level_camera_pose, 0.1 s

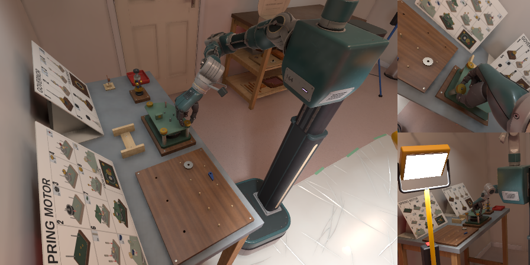R -8 576 650, 0 100 1, -85 1 -52, 12, tips 15 27 125, 17 64 126, 7 45 70, -10 43 61, -22 41 55. Base. Camera 671, 5 70 72, 100 -7 0
R498644413500600501415501448012t500500500i500500500m500500500r500500500l500500500 B500500500

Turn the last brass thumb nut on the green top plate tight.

R498644412500600501414501448000t503499499i498502500l501500499
